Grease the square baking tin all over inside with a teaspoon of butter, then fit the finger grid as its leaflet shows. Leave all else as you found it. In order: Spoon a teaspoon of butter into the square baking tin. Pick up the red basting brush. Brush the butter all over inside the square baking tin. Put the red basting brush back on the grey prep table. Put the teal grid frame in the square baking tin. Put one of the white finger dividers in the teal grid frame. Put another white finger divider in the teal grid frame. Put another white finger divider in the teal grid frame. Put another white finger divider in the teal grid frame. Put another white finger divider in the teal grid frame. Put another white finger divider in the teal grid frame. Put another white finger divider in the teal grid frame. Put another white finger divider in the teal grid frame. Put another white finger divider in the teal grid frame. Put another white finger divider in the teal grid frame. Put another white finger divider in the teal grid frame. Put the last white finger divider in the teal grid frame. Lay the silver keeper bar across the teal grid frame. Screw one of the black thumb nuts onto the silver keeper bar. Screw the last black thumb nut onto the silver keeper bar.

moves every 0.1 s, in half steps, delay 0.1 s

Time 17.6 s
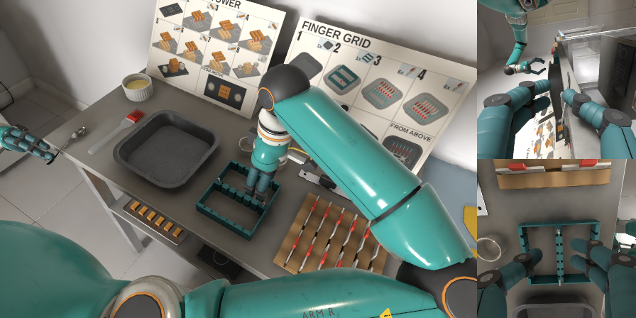C551 R516618329500600500448500414033t500474646i512524647m488524647e554573267 L377644368592500461508598517014t500516645i512485647m488485647e302588345

hold
L501500499
hold
L499504501
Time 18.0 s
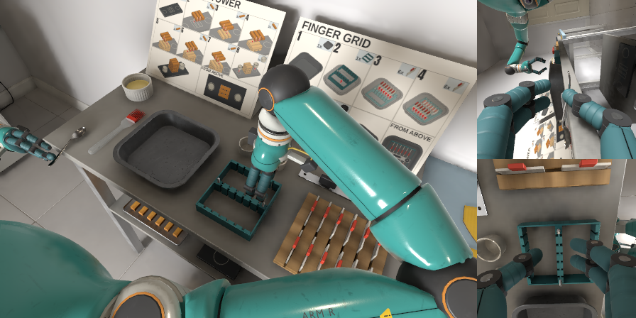C551 R516618329500600500448500414033t500474646i512524647m488524647e554573267 L378644367592500461508598517014t500516645i512485647m488485647e302588345

L497510503
L501514501
L507514501
L511512500
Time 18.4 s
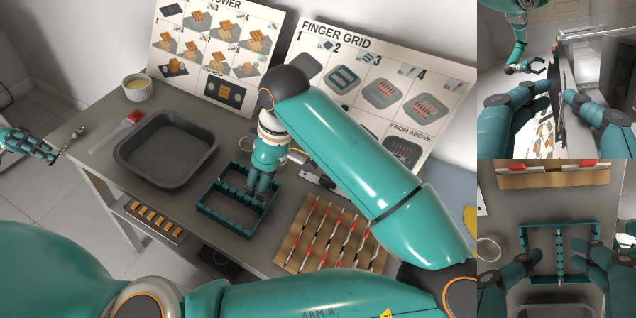C551 R516618329500600500448500414033t500474646i512524647m488524647e554573267 L378646367592500461508598517014t500516645i512485647m488485647e303589347

L514510497
L513504496
L508500497
L503500497
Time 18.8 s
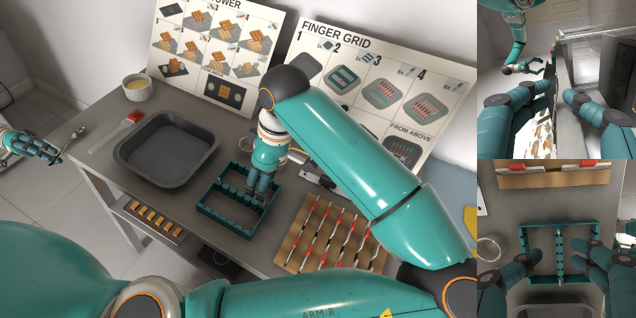C551 R516618329500600500448500414033t500474646i512524647m488524647e554573267 L381647367592500461508598517014t500516645i512485647m488485647e304590348

hold
L500500500
Lt500496500i500505500m500504500
Lt500495500m500505500
Lt500495500i500506500m500505500
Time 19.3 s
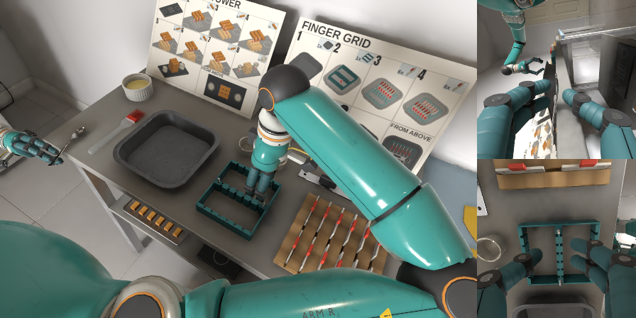C551 R516618329500600500448500414033t500474646i512524647m488524647e554573267 L381647367592500461507598517013t500515645i512486647m488486647e304590348

Lt500495500i500506500m500505500
Lt500495500i500506500m500505500
Lt500495500i500505500m500505500
Lt500498499i500502499m500502499
